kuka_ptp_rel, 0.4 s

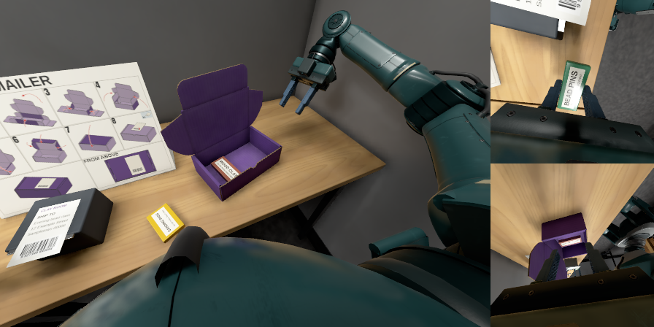R joints 87 49 -69 65 122 -108 -86, 498 -278 158, -26 58 -77, -92 -39 2, 50. L joints 116 107 -104 127 -89 103 -69, 267 445 71, 0 0 -100, -100 -1 0, 40. Torso joints 322. Base. Head -16 48. Camera 105 -22 399, 65 -19 -74, -28 -96 0

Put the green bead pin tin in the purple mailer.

R: PTP_REL {A1 0.24, A2 -0.08, A3 0.04, A4 -0.12, A5 0.06, A6 -0.21, A7 0.15}
L: PTP_REL {A1 3.10, A2 -7.85, A3 7.16, A4 0.78, A5 10.03, A6 6.33, A7 0.62}
L: GRIP(36.7)
SET_torso({t1 -2.2})
